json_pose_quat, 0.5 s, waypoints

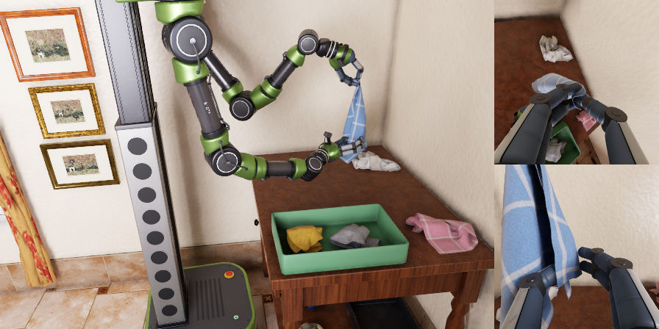R 681 -55 987, 97 4 24, 4 -100 0, 4, tips 0 -11 145, 12 11 146, -12 11 146. L 676 -5 1203, 57 12 -81, 73 -52 44, 0, tips 0 3 144, 12 -3 147, -12 0 145. Base. Camera 90 -1291 1542, 12 89 -43, 99 -15 -5
{"right": {"position": [0.681, -0.055, 0.987], "rotation": [0.015, -0.615, -0.012, -0.788], "gripper": 0.004, "thumb": [0.000, -0.011, 0.145], "index": [0.012, 0.011, 0.146], "middle": [-0.012, 0.011, 0.146]}, "left": {"position": [0.676, -0.005, 1.203], "rotation": [0.096, 0.823, 0.478, 0.291], "gripper": 0.000, "thumb": [0.000, 0.003, 0.144], "index": [0.012, -0.003, 0.147], "middle": [-0.012, 0.000, 0.145]}, "base": [0.000, 0.000, 0.000]}

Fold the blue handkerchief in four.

{"right": {"position": [0.682, -0.056, 0.987], "rotation": [0.015, -0.616, -0.013, -0.788], "thumb": [0.000, -0.010, 0.144]}, "left": {"position": [0.676, -0.004, 1.203], "rotation": [0.097, 0.824, 0.474, 0.293], "thumb": [0.000, -0.026, 0.124], "index": [0.012, 0.023, 0.131], "middle": [-0.012, 0.022, 0.131]}}
